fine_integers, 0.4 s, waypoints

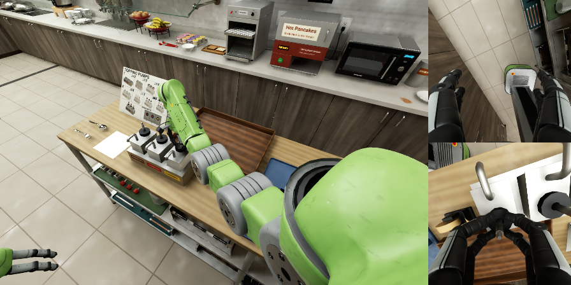R 675 -263 195, 0 0 -100, 98 19 0, 14, tips 18 -15 147, 18 15 147, -18 16 147, -18 -15 147. L 470 318 189, 0 0 -100, 0 -100 0, 126, tips 18 74 147, 18 -74 147, -18 -74 147, -18 74 147. Base. Head -35 45. Camera 102 -47 791, 58 -41 -71, -57 -82 0
67471,-26330,19463,-19945,-24231,-27,1411,1830,-1535,14702,1842,1476,14658,-1842,1572,14723,-1842,-1474,14670,46981,31820,18917,-31395,14,15,12610,1842,7399,14658,1842,-7407,14654,-1842,-7407,14654,-1843,7407,14654,0,0,0,-6110,7845

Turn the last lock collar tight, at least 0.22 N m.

67421,-26311,19375,-7403,-30478,2,1471,1834,-1557,14710,1842,1486,14653,-1842,1514,14737,-1842,-1457,14674,46954,31808,18919,-31398,15,30,12610,1842,7401,14657,1842,-7408,14653,-1842,-7408,14653,-1842,7408,14653,-7,-3,-2,-6110,7846
